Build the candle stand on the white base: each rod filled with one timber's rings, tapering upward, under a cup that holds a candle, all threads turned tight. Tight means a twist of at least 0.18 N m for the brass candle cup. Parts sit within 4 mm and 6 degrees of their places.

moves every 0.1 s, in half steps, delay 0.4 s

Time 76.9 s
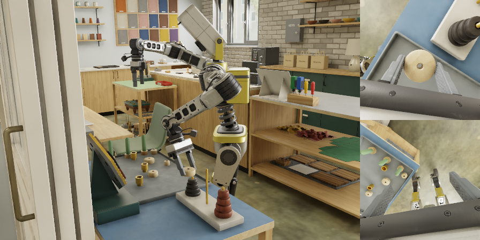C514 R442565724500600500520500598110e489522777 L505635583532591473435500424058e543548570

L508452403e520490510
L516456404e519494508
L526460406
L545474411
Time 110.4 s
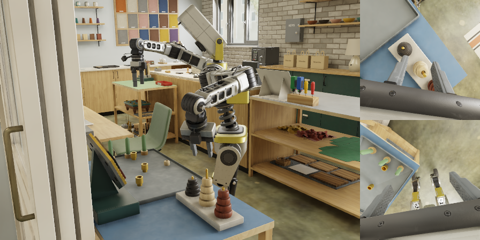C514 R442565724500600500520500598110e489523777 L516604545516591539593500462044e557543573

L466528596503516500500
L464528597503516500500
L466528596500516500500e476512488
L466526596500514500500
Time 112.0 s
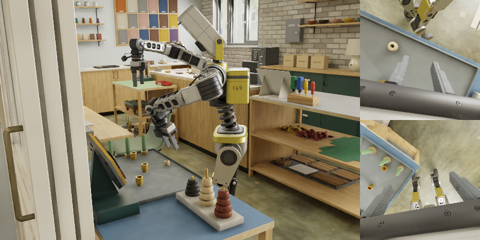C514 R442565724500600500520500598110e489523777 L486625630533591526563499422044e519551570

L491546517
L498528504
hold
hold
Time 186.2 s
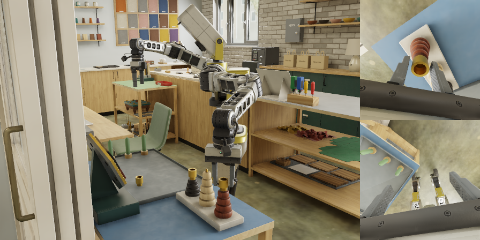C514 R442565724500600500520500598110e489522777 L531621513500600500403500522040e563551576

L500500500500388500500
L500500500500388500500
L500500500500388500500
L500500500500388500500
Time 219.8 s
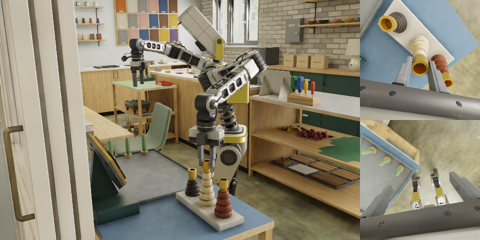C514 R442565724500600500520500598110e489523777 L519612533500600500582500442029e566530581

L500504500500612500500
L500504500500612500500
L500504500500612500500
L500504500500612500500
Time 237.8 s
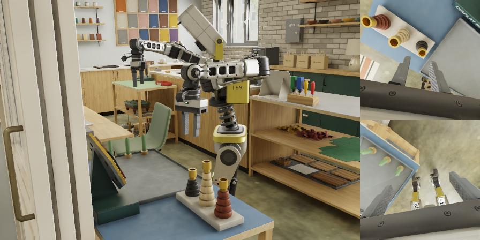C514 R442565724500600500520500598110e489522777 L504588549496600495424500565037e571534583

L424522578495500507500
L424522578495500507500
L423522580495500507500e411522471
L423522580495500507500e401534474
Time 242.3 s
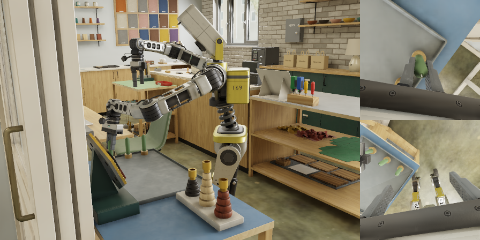C514 R442565724500600500520500598110e489522777 L409636665486598484424500565019e466579621

L556446436500468497500e525480435
L569470423502462499500e539490424
L573484418500458500500e549482416
L574492416499458498500e552476421
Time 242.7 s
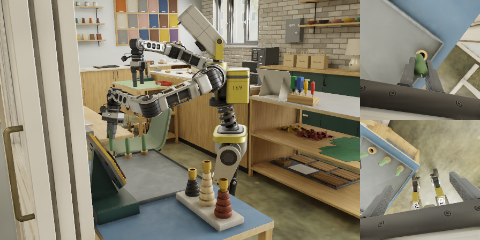C514 R442565724500600500520500598110e489522777 L414618660487598483419500559019e467573614

L576490418500458497500e559472423
L576492418500456497500
L576494418500456497500
L576494418499458498500
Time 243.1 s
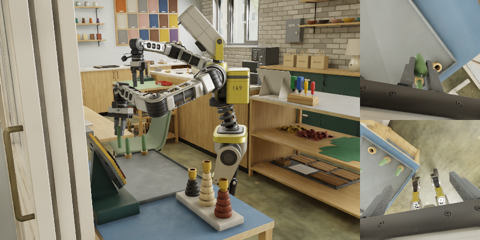C514 R442565724500600500520500598110e489523777 L429613642492598480406499533019e476569596

L576490418500458500500
L574490419500458500500
L574490419500458497500
L574490419500458497500
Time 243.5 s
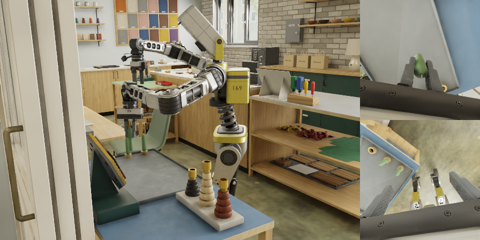C514 R442565724500600500520500598110e489523777 L445611625499598479400500502019e492563581

L574490419500458500500
L574490419500460500500
L572490420500460500500
L572490420500458500500e595446507
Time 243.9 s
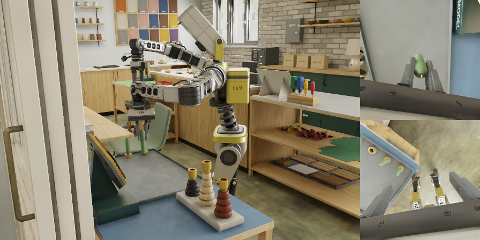C514 R442565724500600500520500598110e489523777 L458609609505598480403500474019e507555573

L573490418500458500500e592454514
L573490418500458500500e584460520
L572490420499460498500e577464524
L572490420499460498500e568472525
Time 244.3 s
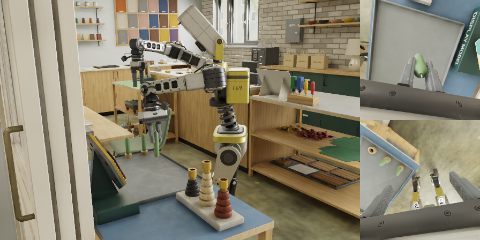C514 R442565724500600500520500598110e489523777 L474607592511598483416500446019e529541569

L572490420500458500500
L571492422500458500500
L569494426499462498500
L554502442499470498500
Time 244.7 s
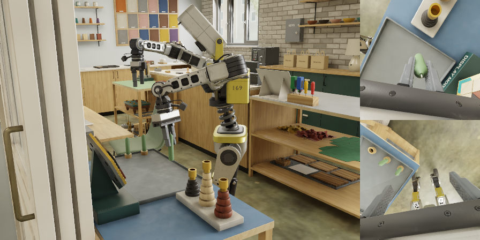C514 R442565724500600500520500598110e489523777 L490605574516598487437500423019e548532573

L536510462500480500500
L516508482500490500500
L505502493
hold
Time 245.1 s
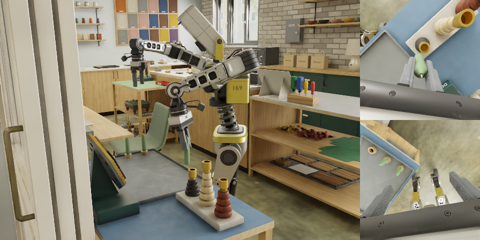C514 R442565724500600500520500598110e489523777 L506604556519598493464500407019e561527579

hold
L498506501
L498512501
L498516501
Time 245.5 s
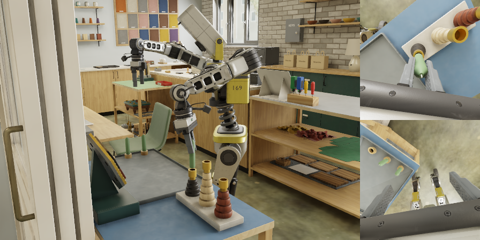C514 R442565724500600500520500598110e489523777 L508605554519598494469500405019e562527579

L500518500
L500520500
L500520500
L500518500
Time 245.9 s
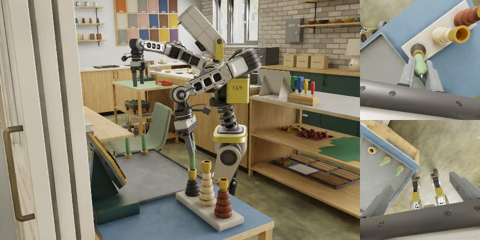C514 R442565724500600500520500598110e489523777 L508607554519598494468500405019e561527579

L500516500500500500515
hold
L500502500
hold
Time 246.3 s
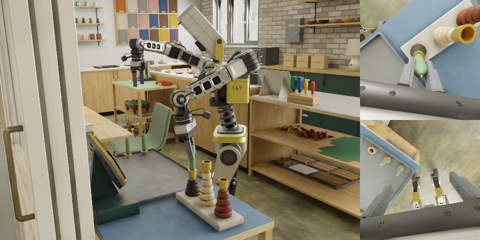C514 R442565724500600500520500598110e489523777 L508611554520598494468500405019e560528578

hold
hold
L478496507
L454490516e470510485
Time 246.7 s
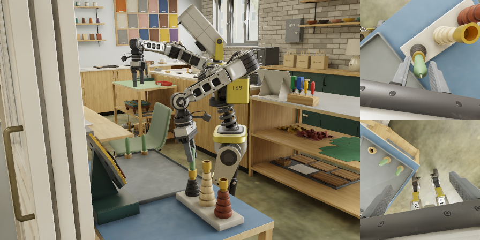C514 R442565724500600500520500598110e489523777 L508613554519598494468500405034e559529578

L429484525e454518477
L412480533499498498500e439522474
L407482547499494498500e429526474
L413488561499488498503
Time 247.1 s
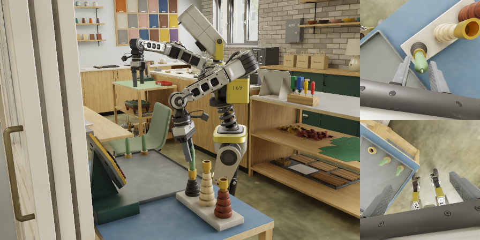C514 R442565724500600500520500598110e489523777 L505612555519598494468500405034e558529577

L424494572500482497500
L434500582499478496500
L443504590499476496500
L451508597499472496500
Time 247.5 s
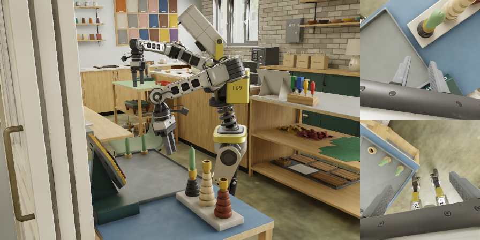C514 R442565724500600500520500598110e489523777 L486608564521598494471500404034e546534572

L454508600501470494500
L455510599501470494500
L455510599501470494500
L455510599501470494500
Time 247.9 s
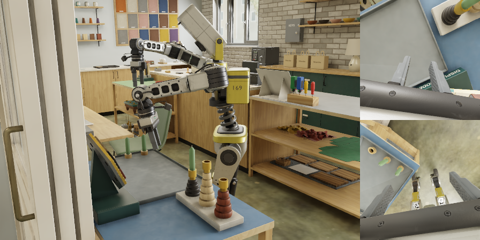C514 R442565724500600500520500598110e489522777 L473608582524597497488500401037e531540569

L454508600502470496500
L454510600502470496500
L454508600502470496500
L454508600501470494500e426534542
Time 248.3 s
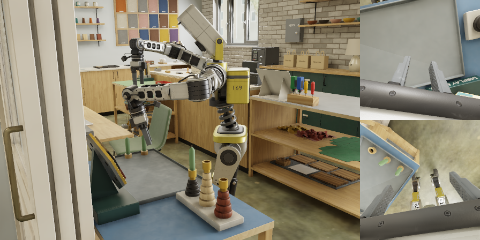C514 R442565724500600500520500598110e489522777 L462611606529596503513500401037e510553572

L454510600503470495500
L454510600503470495500
L455510599503470495500
L452508598503470498500
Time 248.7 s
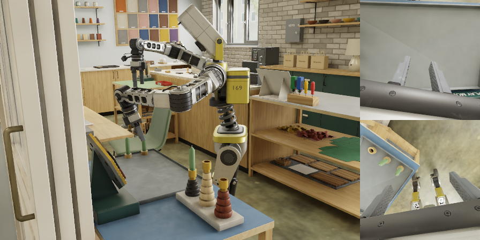C514 R442565724500600500520500598110e489522777 L452612628532594511534499406037e494563580

L452508598503470498500
L454510600505470496500
L454512600505470496500
L456514593503472498500
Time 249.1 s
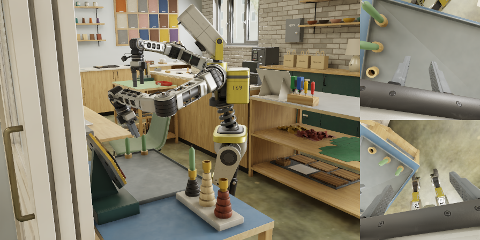C514 R442565724500600500520500598110e489522777 L444614647532593519552500414037e483568589

L466518570503480498500
L479522544502486499500
L489516519
L497506505501498502500
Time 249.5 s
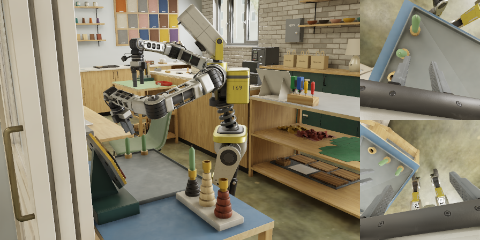C514 R442565724500600500520500598110e489522777 L434616669530591528570500428037e472573603

hold
hold
L500522500
L500544500e503510500
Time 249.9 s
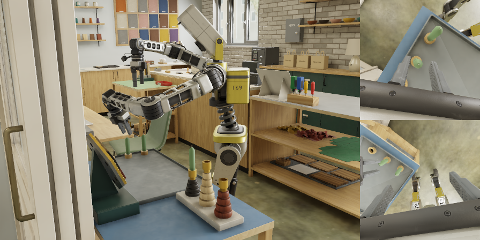C514 R442565724500600500520500598110e489522777 L430620677528591531576499434037e468575612

L502558499
L499558498
L500552500
L500540500
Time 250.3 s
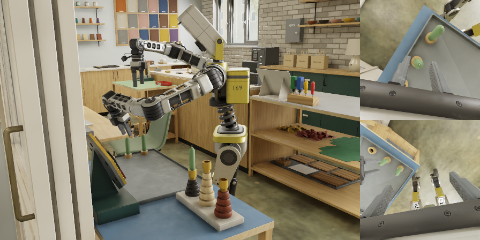C514 R442565724500600500520500598110e489523777 L430625677528591532576500434037e469577612

L500522500
L500506500
hold
L500500500500500500476
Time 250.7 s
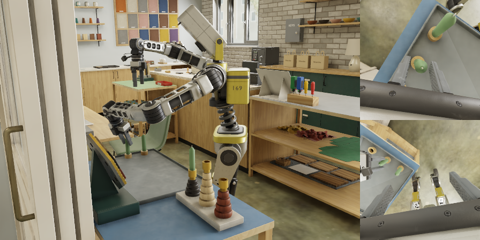C514 R442565724500600500520500598110e489523777 L430636677528591532575500434037e470580613

hold
L500500500
hold
hold
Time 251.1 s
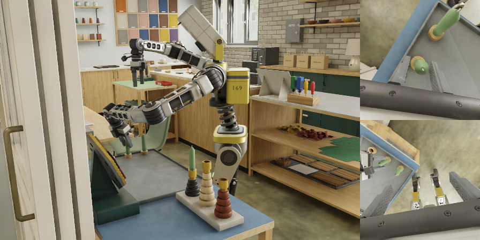C514 R442565724500600500520500598110e489523777 L430636677528591532575500434037e470581613

L500500500500500500494
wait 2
L500476500
L500450497
L509434483500502500500
L520436464500504500500
L533450436500508500500
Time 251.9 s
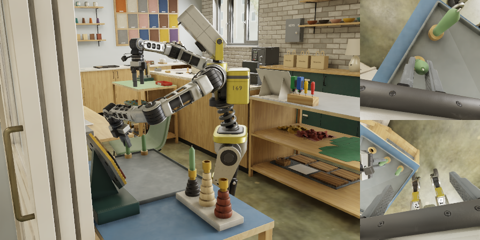C514 R442565724500600500520500598110e489523777 L430636677528591532575500434019e470581613

L545466414502510499500
L550476402500510497500
L554482400499512498500e558468424
L552484401500512500500
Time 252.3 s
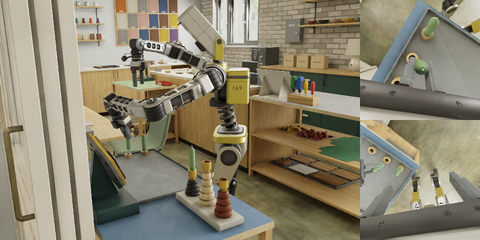C514 R442565724500600500520500598110e489523777 L433623672528591531574501433019e471576608

L552484401500512500500
L552486401499512498500
L552486401499512498500
L550484402500512497500
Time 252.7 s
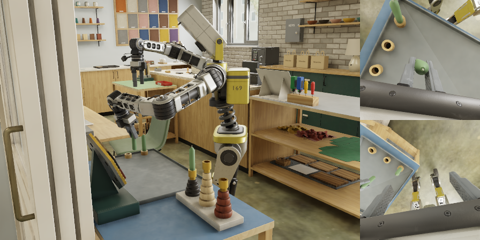C514 R442565724500600500520500598110e489523777 L443618651530591529568500427019e481571592

L550484402502512499500
L552484401500512500500
L552484401497510500500
L552484401499510498500
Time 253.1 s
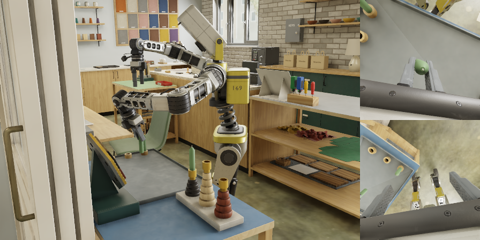C514 R442565724500600500520500598110e489523777 L454615629533591526562500421019e496563579

L552486401500512500500
L552484401500512500500
L552484401499512498500
L550484402499512498500
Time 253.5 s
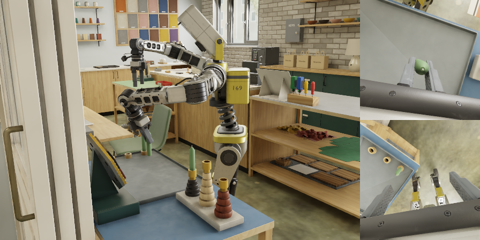C514 R442565724500600500520500598110e489523777 L465611607535591523555500417019e512553571

L549484401500512500500
L552484401500512500500e538476503
L552484401500512500500e535486503
L549484401498512501500e528486503
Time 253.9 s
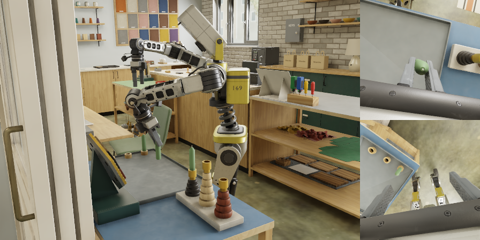C514 R442565724500600500520500598110e489523777 L476608586537591520548500412019e525542570

L552484401499512498500
L552484401499510498500
L551486399499510498500
L549486401498512501500
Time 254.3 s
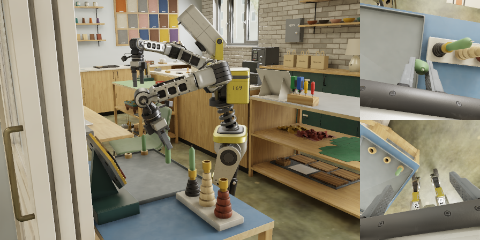C514 R442565724500600500520500598110e489523777 L487604564538591518540501408019e533537570

L550484402498514501500
L552484401499512498500
L552486401499512498500
L557486407500512500500
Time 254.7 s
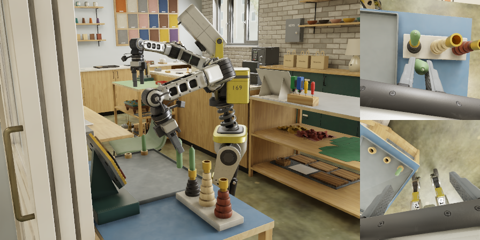C514 R442565724500600500520500598110e489522777 L498601542540590515533500406019e536534571

L566486418498512501500
L582490449497508500500
L592496481
L578508502500502500500
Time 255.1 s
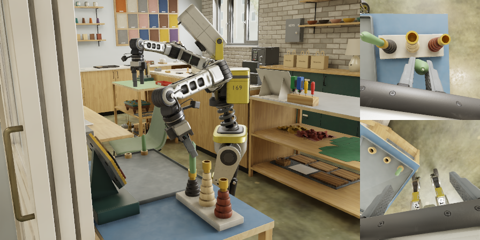C514 R442565724500600500520500598110e489522777 L509597521541591511525501403019e533536570

L552518508
L522514506
hold
hold
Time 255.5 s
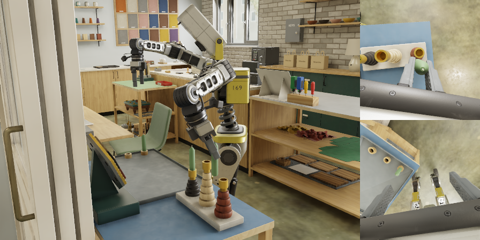C514 R442565724500600500520500598110e489522777 L527596512541591508521500402019e536536570

hold
L500506500
L500512500
L498516501
L497516500
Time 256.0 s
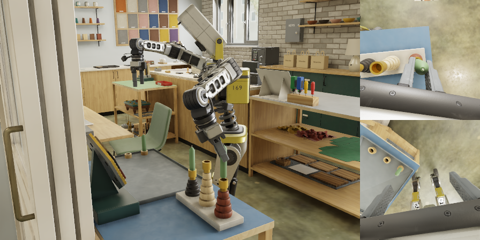C514 R442565724500600500520500598110e489522777 L532598513541591509520500402019e542535571

L499518498
L500520500
L500520500
L500518500500500500515
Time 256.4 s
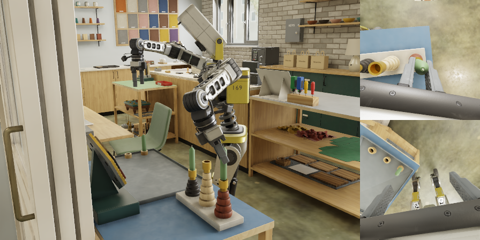C514 R442565724500600500520500598110e489522777 L532600513541591509520500402019e542536571

hold
hold
hold
hold
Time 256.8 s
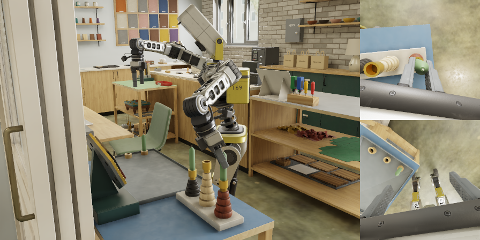C514 R442565724500600500520500598110e489522777 L532604513541591509520500402019e541537571

hold
L478496494
L451488490
L422484488
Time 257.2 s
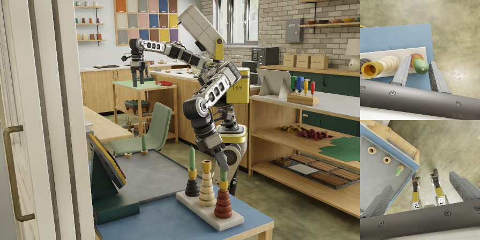C514 R442565724500600500520500598110e489522777 L532606513541591509520500402034e541538570

L406480490
L400484512
L407490537500498500503
L425496564
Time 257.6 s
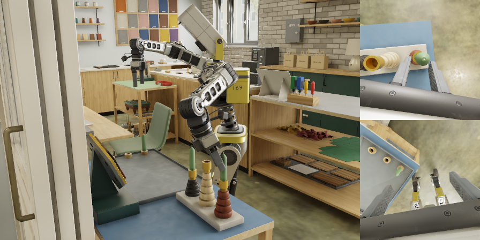C514 R442565724500600500520500598110e489522777 L527604512541591509520500402034e537539570

L444502584500496500500
L458506596500494500500
L466510603500494500500
L469512606
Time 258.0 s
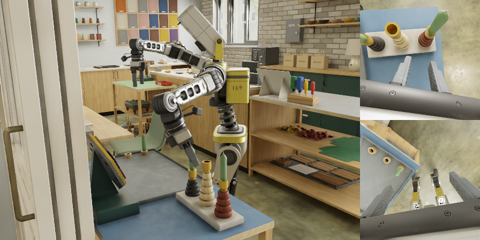C514 R442565724500600500520500598110e489522777 L506601515541591509521500402036e524544569

L467510607501496502500
L467510607501494502500
L469510606503494500500
L469510606503494500500
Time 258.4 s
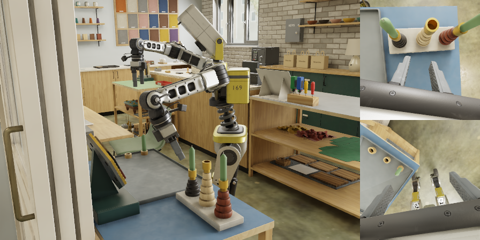C514 R442565724500600500520500598110e489522777 L496602534541591509523499403037e532539570

L466512606503494500500
L466512606
L467512604500496500500
L467510604500494500500
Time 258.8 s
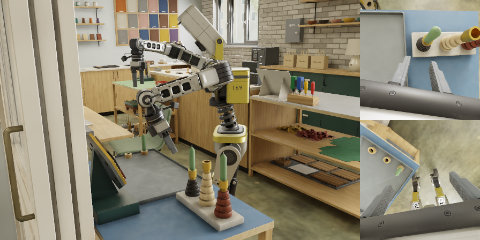C514 R442565724500600500520500598110e489522777 L489604560541591511527499404037e534537570

L467510604502494499500
L467510604503494500500
L467510604
L467510604500496500500
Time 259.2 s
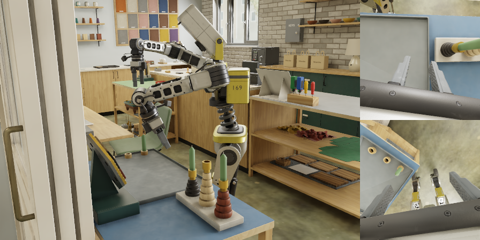C514 R442565724500600500520500598110e489522777 L483606580540591512529499404037e531539570

L466510603500494500500
L465510604
L467510604501496502500
L467510604500494500500
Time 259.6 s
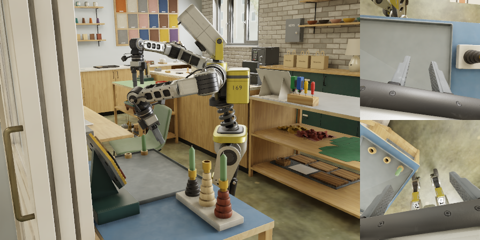C514 R442565724500600500520500598110e489522777 L476609602540591514533500406037e520546570

L467510604500494500500e422542540
L466510603501496502500
L466510603501496502500
L467512604502494499500
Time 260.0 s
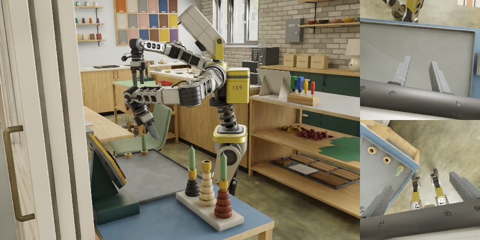C514 R442565724500600500520500598110e489522777 L469611625539591515536500407037e505557574

L467510604
L466510603501496502500
L466510603501494502500
L468512601
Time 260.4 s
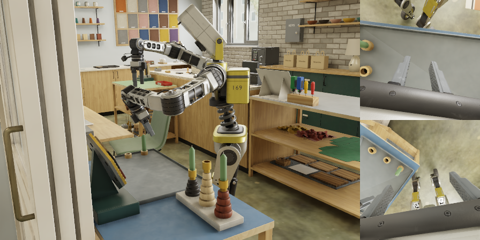C514 R442565724500600500520500598110e489522777 L462613648539591516539500408037e488566585

L468514599500496500500
L476518577
L485522550501498502500
L492518522501498502500
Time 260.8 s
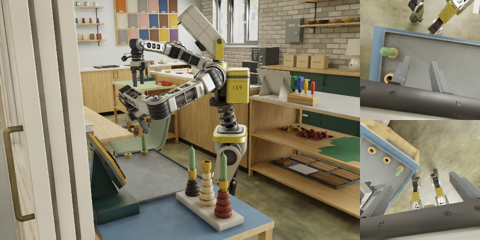C514 R442565724500600500520500598110e489522777 L454615673539590518543500410037e471574606

hold
L500500500
hold
L500502500
